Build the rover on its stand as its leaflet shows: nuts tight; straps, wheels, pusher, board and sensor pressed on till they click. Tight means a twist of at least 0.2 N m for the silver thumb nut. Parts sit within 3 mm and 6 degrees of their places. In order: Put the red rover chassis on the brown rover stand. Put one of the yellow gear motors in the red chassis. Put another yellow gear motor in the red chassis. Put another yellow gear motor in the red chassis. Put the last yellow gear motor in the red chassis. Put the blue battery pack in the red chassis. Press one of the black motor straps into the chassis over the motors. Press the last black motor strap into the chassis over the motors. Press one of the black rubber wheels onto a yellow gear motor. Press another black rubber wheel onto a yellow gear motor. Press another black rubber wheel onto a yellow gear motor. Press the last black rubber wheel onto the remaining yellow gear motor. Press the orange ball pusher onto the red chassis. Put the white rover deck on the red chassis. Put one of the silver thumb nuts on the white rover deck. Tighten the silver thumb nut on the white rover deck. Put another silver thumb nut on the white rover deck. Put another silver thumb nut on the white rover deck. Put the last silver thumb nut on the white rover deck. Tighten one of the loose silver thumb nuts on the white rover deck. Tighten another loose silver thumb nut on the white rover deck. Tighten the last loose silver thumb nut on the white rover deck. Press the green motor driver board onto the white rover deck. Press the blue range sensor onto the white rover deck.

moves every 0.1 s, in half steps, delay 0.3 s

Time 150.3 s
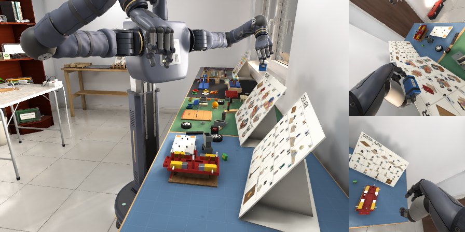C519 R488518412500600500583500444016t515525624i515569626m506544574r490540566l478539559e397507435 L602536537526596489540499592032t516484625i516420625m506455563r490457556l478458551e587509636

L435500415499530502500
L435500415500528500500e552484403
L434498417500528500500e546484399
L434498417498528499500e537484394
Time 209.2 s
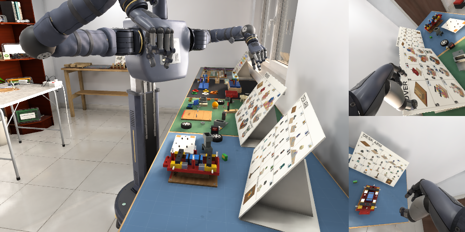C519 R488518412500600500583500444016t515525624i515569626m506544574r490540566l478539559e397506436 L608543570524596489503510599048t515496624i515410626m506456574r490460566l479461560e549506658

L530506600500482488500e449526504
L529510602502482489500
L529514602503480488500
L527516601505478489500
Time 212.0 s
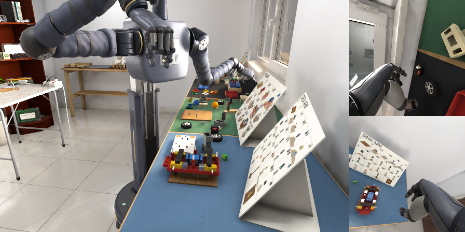C519 R488518412500600500583500444016t515525624i515569626m506544574r490540566l478539559e397507436 L640592695530578555412501547048t515496624i515410626m506456574r490460566l479461560e548569631

L498516503501498498500e492500505
L499502502
hold
hold
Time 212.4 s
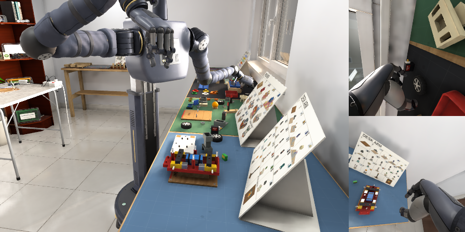C519 R488518412500600500583500444016t515525624i515569626m506544574r490540566l478539559e397507436 L640605699527577558409500542048t515496624i515410626m506456574r490460566l479461560e547569632

hold
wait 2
L498516499
L499530497e516512482
L499538497e526516469
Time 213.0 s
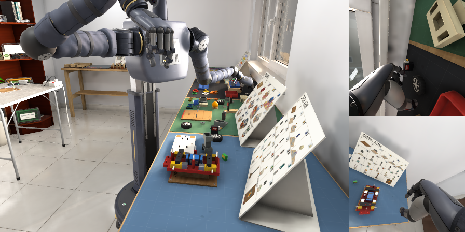C519 R488518412500600500583500444016t515525624i515569626m506544574r490540566l478539559e397507436 L640605699527577558409500541048t515496624i515410626m506456574r490460566l479461560e547569632

L499534497e524514472
L499520497
hold
L500500500
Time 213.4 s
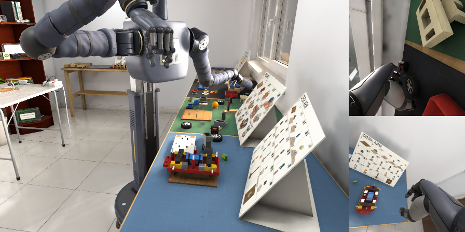C519 R488518412500600500583500444016t515525624i515569626m506544574r490540566l478539559e397507436 L640611698527577558409501541048t515496624i515410626m506456574r490460566l479461560e550571629

hold
Lt500495500i500504500
Lt500494500
Li500505500
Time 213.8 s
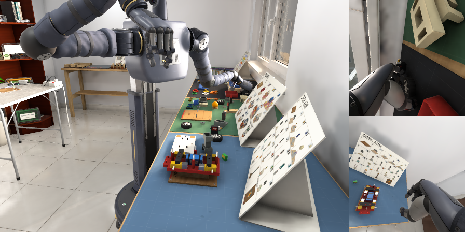C519 R488518412500600500583500444016t515525624i515569626m506544574r490540566l478539559e397507436 L640613698527577559409500541048t515496624i515410626m506456574r490460566l479461560e551572627

Lt500495500i500505500
Lt500495500i500505500
Li500505500
Lt500496500i500505500
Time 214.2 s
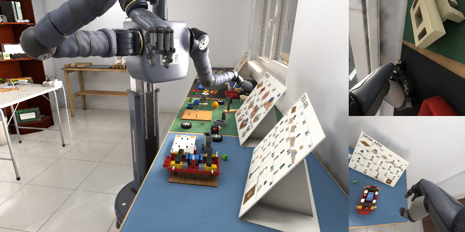C519 R488518412500600500583500444016t515525624i515569626m506544574r490540566l478539559e397507436 L640613698527577559409500541039t515490624i515416626m506456574r490460566l479461560e551572627

Lt500494500i500507500r500500499
Lt501481498i501519497m500500497r500500497l500500497
Lt502468493i503530492l501500497
Lt503466491i504532491m500500497r500500497
L500498500t503463490i504534490m500500497r500500497l501499497
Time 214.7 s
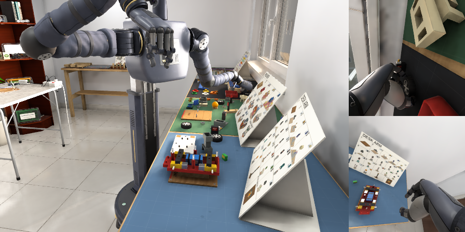C519 R488518412500600500583500444016t515525624i515569626m506544574r490540566l478539559e397507436 L640613698527577559409500541034t515488624i515420626m506456574r490460566l479461560e551572627

Lm500500497
L499498502m500500497r500500497l500500498
L499496502m500500497r500500497l500500498
L500494500
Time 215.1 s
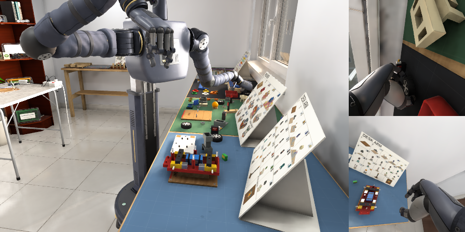C519 R488518412500600500583500444016t515525624i515569626m506544574r490540566l478539559e397507436 L640613698527577558409500541031t515485624i515422625m506456571r490460562l479460556e551572627

L500488500m500500497r500499497l500499498
L498474499
L498462499m500500497l500499498
L500456500
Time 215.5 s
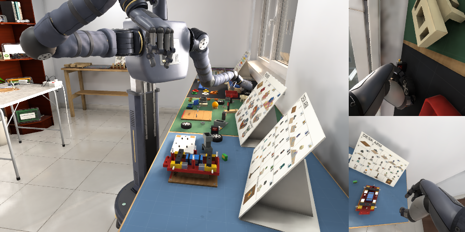C519 R488518412500600500583500444016t515525624i515569626m506544574r490540566l478539559e397507436 L640611698527577558409500541031t515486624i513422625m506456567r490460559l479460553e551571627

L500458500t502464490m500499498r499499499l500499499e488490519
L500476500e487490518
L500494500e495496509
Lr500498499
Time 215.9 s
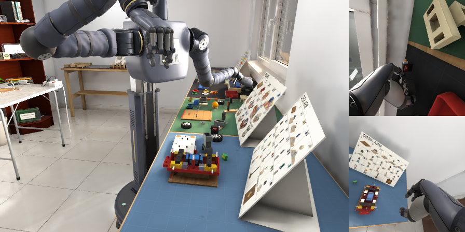C519 R488518412500600500583500444016t515525624i515569626m506544574r490540566l478539559e397507436 L640604698527576559409500541031t515486624i513422625m506456564r490459557l478459551e550571628

hold
hold
hold
hold
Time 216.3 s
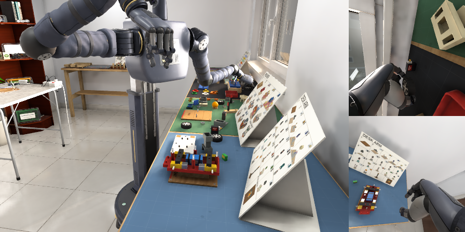C519 R488518412500600500583500444016t515525624i515569626m506544574r490540566l478539559e397507436 L640601698527577558409500541032t515486624i513422625m506455562r490458556l478458551e548570630

hold
L498472499e487488518
L498442499499502502500e479478530
L495416492496502502500
L493400489494504501500
L494390487496504502500t501464490
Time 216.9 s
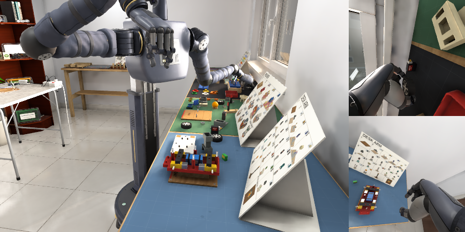C519 R488518412500600500583500444016t515525624i515569626m506544574r490540566l478539559e397507436 L640599698527577559409500541032t515486624i513422625m506455562r490457555l478458551e547569632

L493392484496504502500e514472520
L488396474493506503500e519476514
L485402460492508505500e513476517
L480414441491512506500
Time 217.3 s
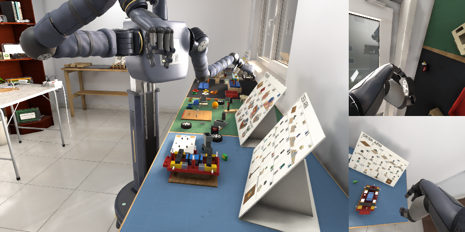C519 R488518412500600500583500444016t515525624i515569626m506544574r490540566l478539559e397507436 L639575695527579556410500544032t514485624i513422625m506455562r490457555l478458551e546562639

L476430424489514507500
L472452412488516509500
L470470404487518511500e498504496
L470482400487518511500e492506498
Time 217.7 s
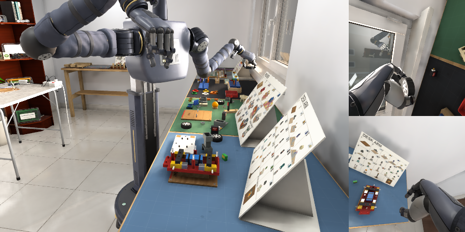C519 R488518412500600500583500444016t515525624i515569626m506544574r490540566l478539559e397507436 L635557687528582550413500549032t513485624i513422625m506455562r490457555l478458551e547558642

L471488398488518512500
L469492397487518513500
L471490395487516513500
L472490396488514512500e490492508
